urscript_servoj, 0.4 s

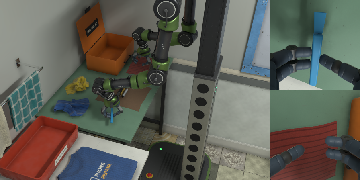R joints 9 -10 94 -4 -108 -10, 381 -269 88, 27 0 -96, 96 1 27, 33, tips 0 -26 129, 12 25 131, -12 25 130. L joints 9 -1 75 9 -110 13, 369 249 38, 5 0 -100, -93 -37 -4, 11, tips 0 15 129, 12 -13 130, -12 -13 130. Torso joints 829. Base. Camera -278 1647 1401, 27 -75 -60, -94 -34 1
servoj([0.1566, -0.1708, 1.6370, -0.0695, -1.8795, -0.1694]) # right
rq_move(187) # right
set_thumb([0.000, -0.026, 0.129]) # right
set_index([0.012, 0.025, 0.131]) # right
set_middle([-0.012, 0.025, 0.130]) # right
servoj([0.1549, -0.0243, 1.3134, 0.1561, -1.9238, 0.2274]) # left
rq_move(233) # left
set_thumb([0.000, 0.015, 0.129]) # left
set_index([0.012, -0.013, 0.130]) # left
set_middle([-0.012, -0.013, 0.130]) # left
set_torso([0.829])
set_base([0.000, 0.000, 0.0000])

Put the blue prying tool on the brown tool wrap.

servoj([-0.0513, -0.0591, 1.4112, 0.2141, -1.9020, 0.3355]) # left
rq_move(255) # left
set_thumb([0.000, 0.012, 0.127]) # left
set_index([0.012, -0.012, 0.129]) # left
set_middle([-0.012, -0.011, 0.129]) # left
